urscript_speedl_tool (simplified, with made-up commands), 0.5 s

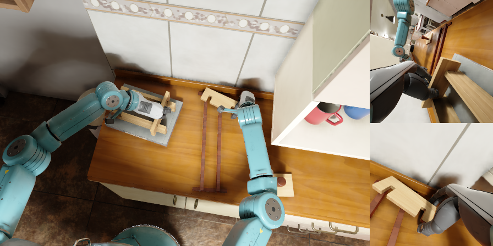R 211 1016 458, -15 98 8, 46 0 89, 64, tips 15 7 125, 21 86 125, 4 87 125. L -78 955 421, 25 87 42, -92 7 39, 8, tips 14 -37 125, 22 -61 127, 2 -60 128. Base. Camera 1044, 1 93 36, 100 -1 0

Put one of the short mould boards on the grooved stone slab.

right: speedl(in_tool([-0.001, 0.000, 0.000, 0.00, 0.00, 0.00]), a=5)
right: rq_move(83)
right: set_thumb([0.000, 0.000, 0.000])
right: set_index([0.000, 0.000, 0.000])
right: set_middle([0.000, 0.000, 0.000])
left: speedl(in_tool([0.019, 0.002, 0.033, 0.00, 0.00, 0.00]), a=5)
left: rq_move(255)
left: set_thumb([0.000, 0.000, 0.000])
left: set_index([0.000, 0.000, 0.000])
left: set_middle([0.000, 0.000, 0.000])
set_base([0.000, 0.000, 0.000])
